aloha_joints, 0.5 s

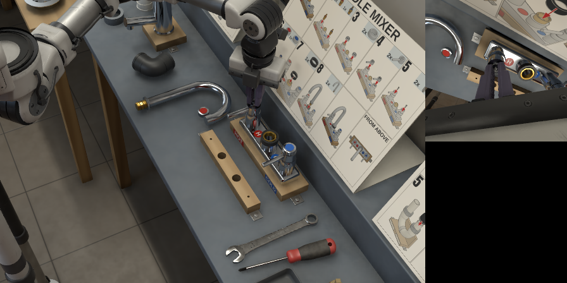R joints -40 95 82 105 83 97 74, 715 -104 128, 0 0 -100, 64 -76 -1, 8. Torso joints 608. Base. Camera 214 -896 1108, 29 57 -77, 90 -45 0
[-0.704, 1.663, 1.428, 1.834, 1.443, 1.689, 1.297, 0.07, 0.608, 0.000, 0.000, 0.000]

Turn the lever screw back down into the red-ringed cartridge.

[-0.696, 1.618, 1.391, 1.835, 1.478, 1.740, 2.503, 0.00, 0.607, 0.000, 0.000, 0.000]
